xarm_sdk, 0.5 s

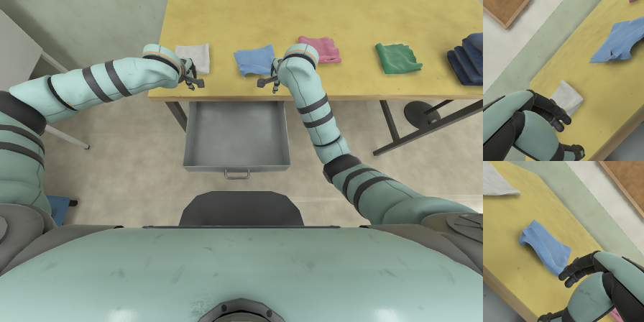R 563 -111 883, 14 0 -99, 99 0 14, 50, tips 13 8 105, 18 71 105, 3 71 106. L 562 170 883, 14 0 -99, -99 1 -14, 30, tips 13 -18 105, 18 -61 105, 3 -61 105. Base. Head 0 63. Camera 127 4 1323, 32 0 -95, 0 -100 0
right.set_servo_cartesian([562.5, -111.1, 882.9, 172.1, -0.1, 89.9])
right.set_gripper_position(530)
right.move_thumb(13.0, 7.8, 104.7)
right.move_index(18.1, 70.8, 105.2)
right.move_middle(3.4, 70.6, 105.6)
left.set_servo_cartesian([562.0, 169.6, 883.1, -171.9, -0.2, -90.3])
left.set_gripper_position(314)
left.move_thumb(12.8, -18.4, 104.7)
left.move_index(18.2, -60.7, 105.4)
left.move_middle(3.0, -60.8, 104.7)
base.move(0.0, 0.0, 0.0)
head.move(0.0, 63.0)

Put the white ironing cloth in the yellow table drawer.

right.set_servo_cartesian([562.2, -113.6, 882.6, 172.2, -0.1, 89.9])
right.set_gripper_position(533)
right.move_thumb(13.1, 7.6, 104.7)
right.move_index(18.1, 70.5, 105.5)
right.move_middle(3.5, 70.7, 105.5)
left.set_servo_cartesian([561.6, 167.1, 883.7, -172.0, -0.1, -90.4])
left.set_gripper_position(316)
left.move_thumb(12.5, -17.7, 104.5)
left.move_middle(2.5, -60.5, 104.8)
base.move(18.5, 43.0, -0.1)
head.move(-0.1, 62.9)
